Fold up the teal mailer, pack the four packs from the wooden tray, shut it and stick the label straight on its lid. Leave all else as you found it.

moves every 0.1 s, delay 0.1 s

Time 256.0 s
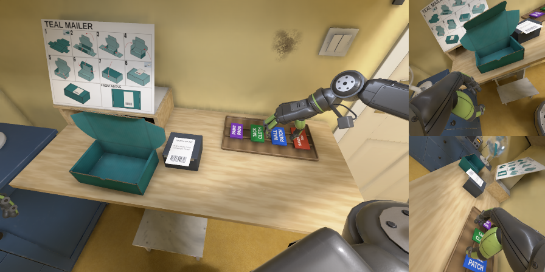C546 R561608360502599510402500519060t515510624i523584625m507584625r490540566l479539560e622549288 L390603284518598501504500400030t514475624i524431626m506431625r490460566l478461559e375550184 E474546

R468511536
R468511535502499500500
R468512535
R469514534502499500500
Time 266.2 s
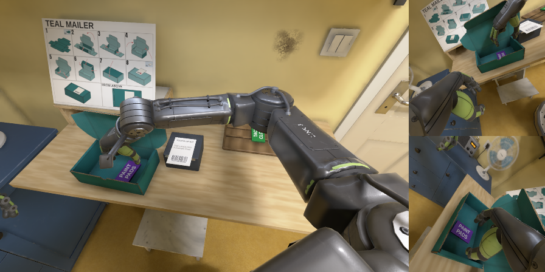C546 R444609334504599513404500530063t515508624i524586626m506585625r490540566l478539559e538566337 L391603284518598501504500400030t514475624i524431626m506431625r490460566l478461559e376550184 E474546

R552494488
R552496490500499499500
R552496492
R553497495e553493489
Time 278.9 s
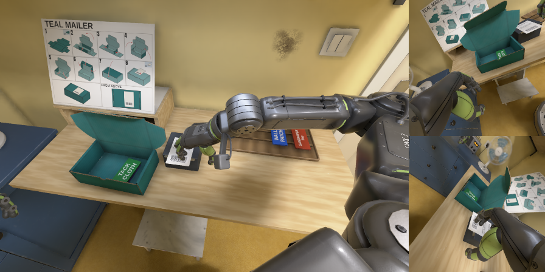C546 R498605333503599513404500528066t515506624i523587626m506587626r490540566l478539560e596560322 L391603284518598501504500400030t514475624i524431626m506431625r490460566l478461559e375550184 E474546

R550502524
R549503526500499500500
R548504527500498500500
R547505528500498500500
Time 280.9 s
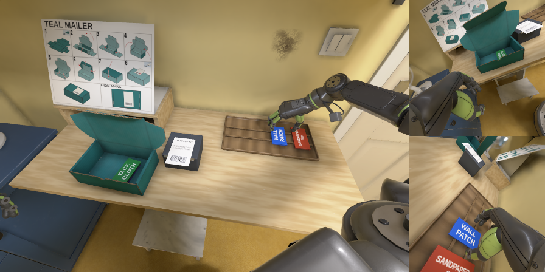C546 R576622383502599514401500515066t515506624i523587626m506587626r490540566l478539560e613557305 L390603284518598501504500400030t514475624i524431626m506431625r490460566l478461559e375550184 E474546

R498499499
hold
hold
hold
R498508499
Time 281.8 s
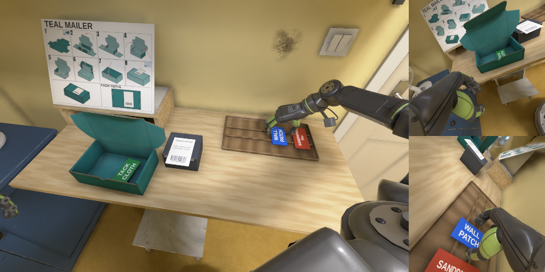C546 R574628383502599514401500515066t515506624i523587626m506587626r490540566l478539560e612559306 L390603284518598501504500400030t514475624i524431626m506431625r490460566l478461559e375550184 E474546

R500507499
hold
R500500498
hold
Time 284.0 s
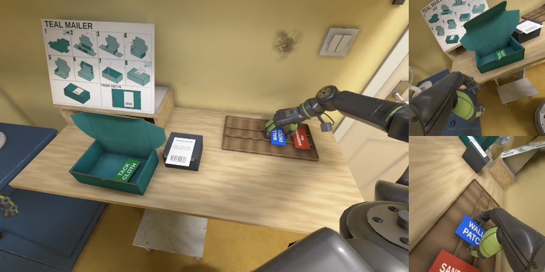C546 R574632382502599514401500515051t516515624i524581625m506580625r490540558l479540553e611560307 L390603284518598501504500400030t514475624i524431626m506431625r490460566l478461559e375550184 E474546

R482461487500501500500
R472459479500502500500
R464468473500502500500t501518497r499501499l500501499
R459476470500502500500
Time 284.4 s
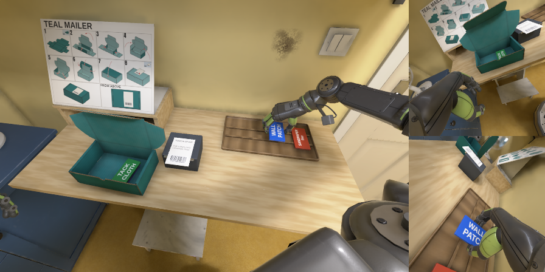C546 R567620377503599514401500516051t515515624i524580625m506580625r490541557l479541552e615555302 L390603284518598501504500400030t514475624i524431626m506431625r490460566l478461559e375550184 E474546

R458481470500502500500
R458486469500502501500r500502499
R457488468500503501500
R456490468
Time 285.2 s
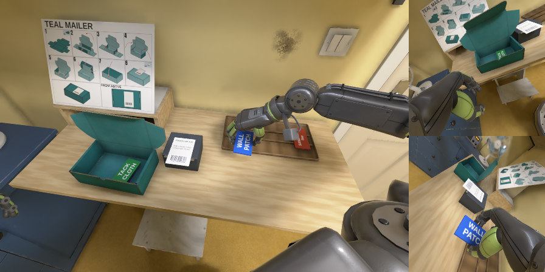C546 R530608350504599514403501523051t515515624i524580625m506580625r490543556l478542551e615554302 L390603284518598501504500400030t514475624i524431626m506431625r490460566l478461559e375550184 E474546

R454494473500502500500e477511530
R453495474499502500500e471512534
R452496476499502500500e463513537
R451498478500502501500
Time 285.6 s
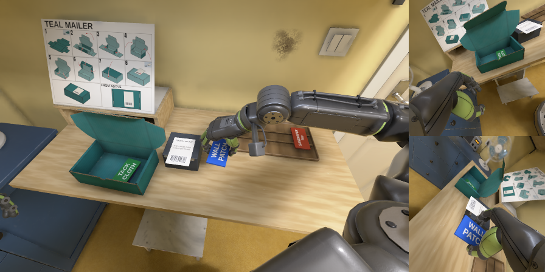C546 R509606338504599513403500526051t515515624i524580625m506580625r490543556l478542551e605560314 L390603284518598501504500400030t514475624i524431626m506431625r490460566l478461559e375550184 E474546

R450499481
R449499486500501500500
R448500491
R447501496500501500500
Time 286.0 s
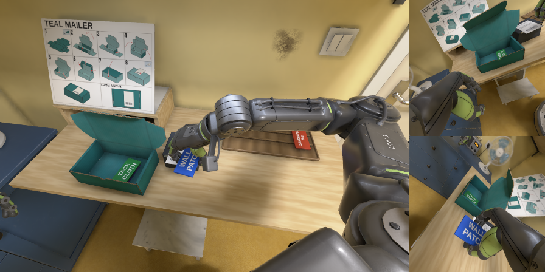C546 R487605330504599513404500528051t515515624i524580625m506580625r490543556l478542551e583566329 L391603284518598501504500400030t514475624i524431626m506431625r490460566l478461559e375550184 E474546

R448502499e444504516
R449502503
R449503507
R449507510
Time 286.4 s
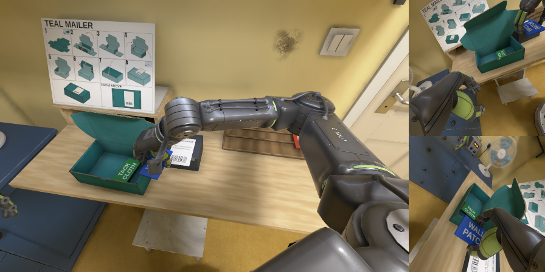C546 R463606330505599513404501529051t515515624i524580625m506580625r490543556l478542551e558569336 L391603284518598501504500400030t514475624i524431626m506431625r490460566l478461559e376550184 E474546

R452513512
R458522513t502518497m500489498
R465531513
R477535512
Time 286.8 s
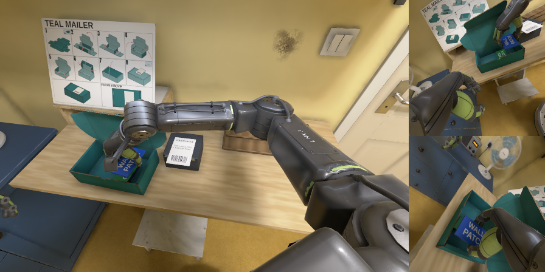C546 R442613334505599513404501529051t515515624i524580625m506580625r490543556l478542551e538572335 L391603284518598501504500400030t514475624i524431626m506431625r490460566l478461559e376550184 E474546

R489535509501501501500
R497528507
R501520504
R502510502
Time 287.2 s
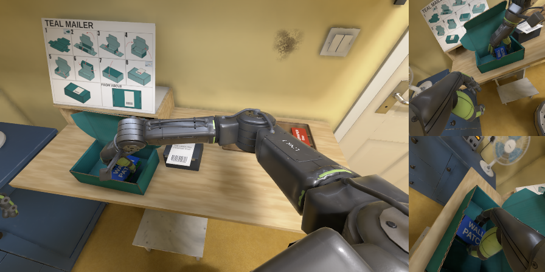C546 R434627338505599513405501530051t516515624i524580625m506580626r490543556l478542551e531579332 L391603284518598501504500400030t514475624i524431626m506431625r490460566l478461559e376550184 E474546

R502503500500500501500e500499500
R502499500
hold
hold
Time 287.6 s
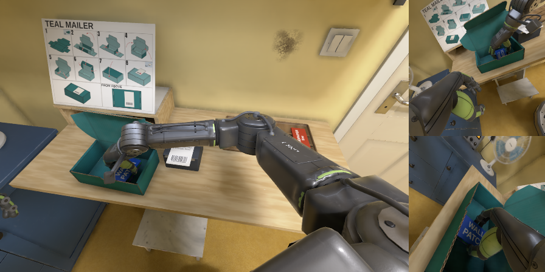C546 R434630339504599513404500530051t516515624i524580625m506580626r490543556l478542551e532580331 L391603284518598501504500400030t514475624i524431626m506431625r490460566l478461559e376550184 E474546

hold
R502499500
R503499500
hold
hold
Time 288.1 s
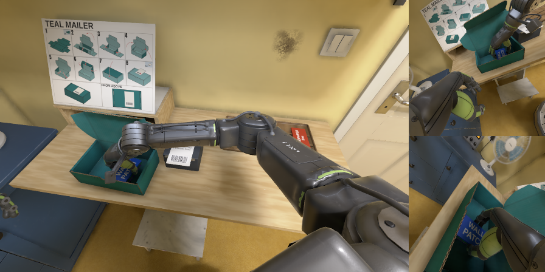C546 R435630339504599513404500530051t516515624i524580625m506580626r490543556l478542551e532580332 L391603284518598501504500400030t514475624i524431626m506431625r490460566l478461559e376550184 E474546

hold
Rt500509499i500496500m500494499
Rt501500500i500499500m500499500
Rt500498500i500502500m500502500
Rt500496500i500504500m500504500
Rt499493500i500508500m500508500r500499502l500499501
Ri500506500r500496504l501497503
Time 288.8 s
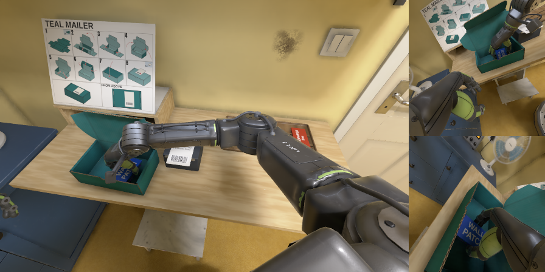C546 R435630339504599513405500530056t516512624i524583626m506582626r490543556l478542551e532580332 L391603284518598501504500400030t514475624i524431626m506431625r490460566l478461559e376550184 E474546

Rt499496500i500502500m500503500r500499505l501498505
Rt500499500r500499503
Rr500501504l500500502
Rl500500502
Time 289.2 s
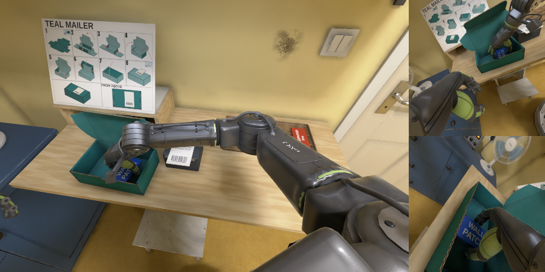C546 R435630339504599513405500530067t515506624i524588626m506588626r490541561l479539555e532580332 L391603284518598501504500400030t514475624i524431626m506431625r490460566l478461559e376550184 E474546

Rr500501503
Rr500500502l500500502
Rl500500502
R501487499r500499501
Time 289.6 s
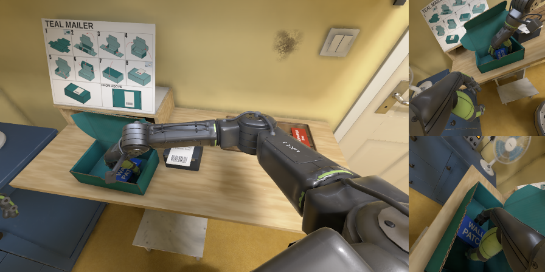C546 R435630339504599513405500530067t515506624i524587626m506588626r490542564l478539558e532580332 L391603284518598501504500400030t514475624i524431626m506431625r490460566l478461559e376550184 E474546

R501465498r500499501l501500502
R504452495
R511455490r500499501
R524466487
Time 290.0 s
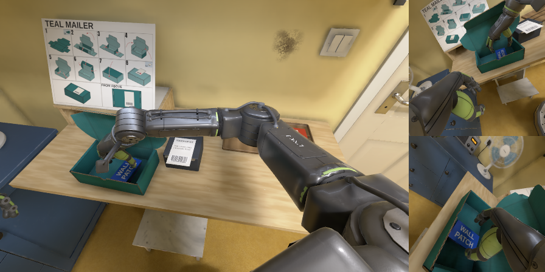C546 R436616337504599513404500530067t515506624i524587626m506588626r490540565l479539560e532575333 L391603284518598501504500400030t514475624i524431626m506431625r490460566l478461559e376550184 E474546

R539479486e532489507
R550489487
R553494488
R553496489499499499500
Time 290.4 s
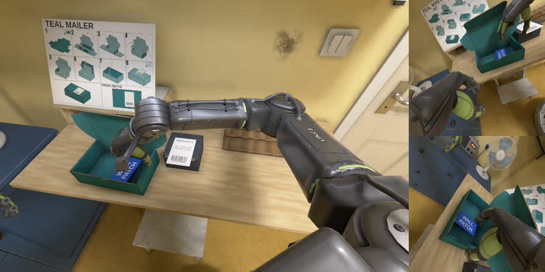C546 R453607332503599514405499530067t515506624i524587626m506588626r490540566l479539560e546570336 L391603284518598501504500400030t514475624i524431626m506431625r490460566l478461559e376550184 E474546

R553496491
R553496494
R554497498
R554498503500499500500
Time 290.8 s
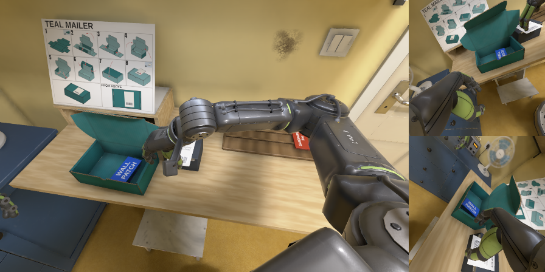C546 R476606329504599513404500529067t515506624i524587626m506588626r490540566l479539560e568569334 L391603284518598501504500400030t514475624i524431626m506431625r490460566l478461559e376550184 E474546

R554499507
R552499510
R551499514
R550499518500503499500
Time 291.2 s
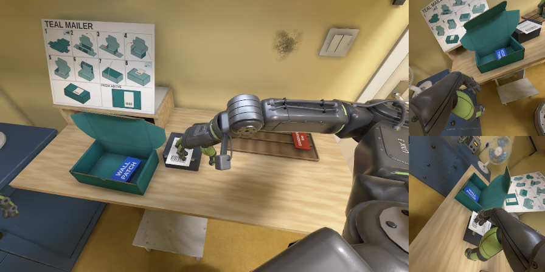C546 R498605333504599514404500528067t515506624i524587626m506588626r490540566l479539560e593565324 L391603284518598501504500400030t514475624i524431626m506431625r490460566l478461559e375550184 E474546

R549500520500508499500
R548501520500511500500
R548500521500514500500
R547500520500516500500
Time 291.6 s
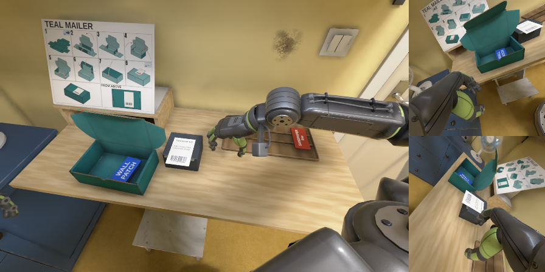C546 R520606342506599513408500540067t515506624i524587626m506588626r490540566l479539560e611557308 L390603284518598501504500400030t514475624i524431626m506431625r490460566l478461559e375550184 E474546

R546500520500518500500
R543501519499518499500
R540501518500518499500
R538500518500518500500e508494483
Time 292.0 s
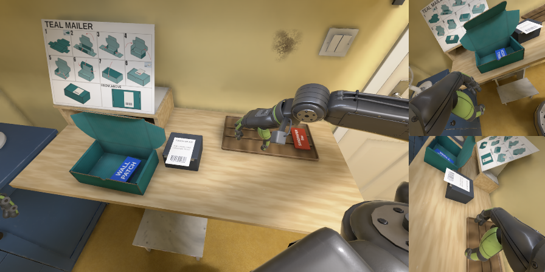C546 R537606350508599511420500560067t515506624i524587626m506588626r490540566l479539560e619551295 L390603284518598501504500400030t514475624i524431626m506431625r490460566l478461559e375550184 E474546

R536500517500518500500e506498486
R527500513500514500500
R513500506501507499500
hold
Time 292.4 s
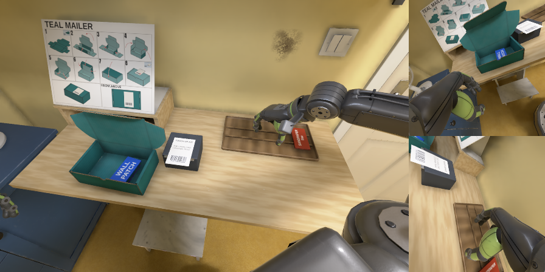C546 R553607358511599508439500579067t515506624i524587626m506588626r490540566l479539560e622549289 L390603284518598501504500400030t514475624i524431626m506431625r490460566l478461559e375550184 E474546

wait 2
R500499499
R500499499
R499499499
hold
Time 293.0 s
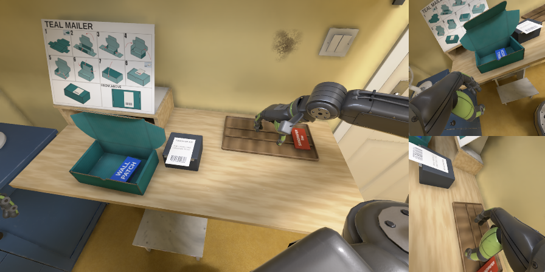C546 R553607358511599509439500580067t515506624i524587626m506588626r490540566l479539560e622549289 L390603284518598501504500400030t514475624i524431626m506431625r490460566l478461559e375550184 E474546

hold
hold
Rt500499500i500502499
Rt500489500i499514497m500507499r500500506l500500501
Rt500474495i498528491m499521495r498510529l500500515
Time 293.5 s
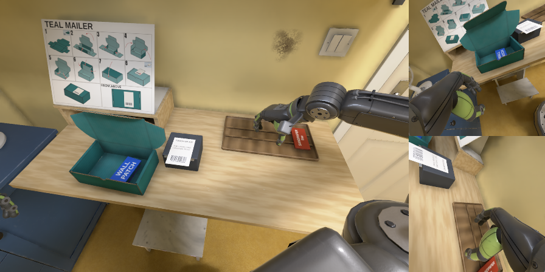C546 R553607358511599509439500580068t515505624i524589625m506588626r490540566l479539560e622549289 L390603284518598501504500400030t514475624i524431626m506431625r490460566l478461559e375550184 E474546

Rt500465486i497536485m498531489r495543547l496519539
Rt500472485i498525487m498534484r495580534l492560539
Rt499483487i499515490r498573511l490580510
Rt500493493r502543493l494565484
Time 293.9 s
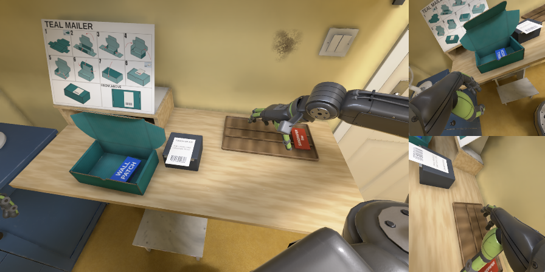C546 R553607358511599509439500580096t515468611i521625611m505624613r485599616l473577606e622549289 L390603284518598501504500400030t514475624i524431626m506431625r490460566l478461559e375550184 E474546

Rt500497496r503515493l498530480
Rr501510494l500509490
R508501503500504500500t500508507i500488510m500488510r500494507l503492508
R521504510500511500500t500512510l503492509
